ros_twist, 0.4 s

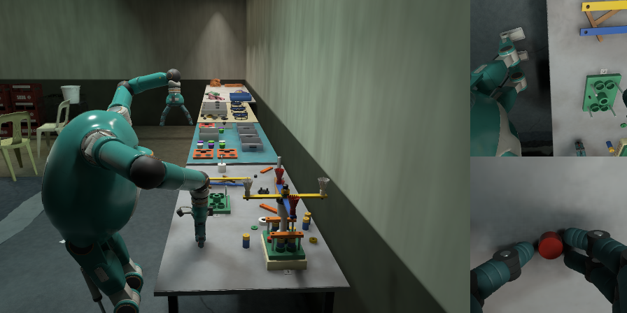R 354 -308 823, 0 0 -100, 8 100 0, 25, tips 0 -22 145, 12 21 146, -12 21 146. L 316 347 1133, 1 -20 -98, 97 -25 6, 126, tips 0 75 145, 12 -74 147, -12 -74 147. Base. Camera 223 -1492 1506, 20 94 -29, 98 -21 1

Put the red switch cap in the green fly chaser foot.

right_twist: {linear: {x: 0.001, y: -0.001, z: -0.003}, angular: {x: 0.00, y: 0.00, z: 0.00}}
right_gripper: {position: 0.014}
right_thumb: {thumb_x: 0.000, thumb_y: 0.012, thumb_z: 0.000}
right_index: {index_x: 0.000, index_y: -0.011, index_z: 0.000}
right_middle: {middle_x: 0.000, middle_y: -0.011, middle_z: 0.000}
left_twist: {linear: {x: 0.000, y: 0.000, z: 0.000}, angular: {x: 0.00, y: 0.00, z: 0.00}}
left_gripper: {position: 0.126}
left_thumb: {thumb_x: 0.000, thumb_y: 0.000, thumb_z: 0.000}
left_index: {index_x: 0.000, index_y: 0.000, index_z: 0.000}
left_middle: {middle_x: 0.000, middle_y: 0.000, middle_z: 0.000}
cmd_vel: {linear: {x: 0.000, y: 0.000}, angular: {z: 0.000}}
